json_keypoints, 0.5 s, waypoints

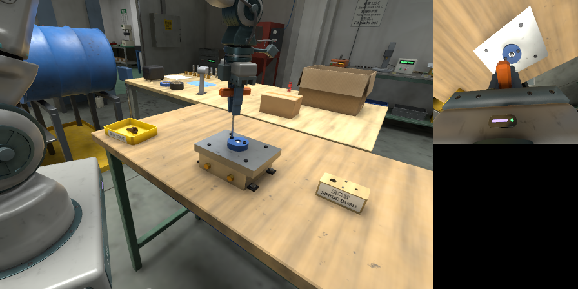R 515 99 174, 0 1 -100, -12 -99 -1, 17. Base. Camera 215 -352 342, 43 78 -46, 88 -47 4
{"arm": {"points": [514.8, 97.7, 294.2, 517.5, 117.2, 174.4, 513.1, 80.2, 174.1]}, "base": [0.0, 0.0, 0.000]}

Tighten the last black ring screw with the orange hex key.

{"arm": {"points": [514.7, 98.3, 292.0, 524.7, 101.4, 172.0, 505.2, 95.9, 172.0]}, "base": [-0.3, 0.0, 0.000]}
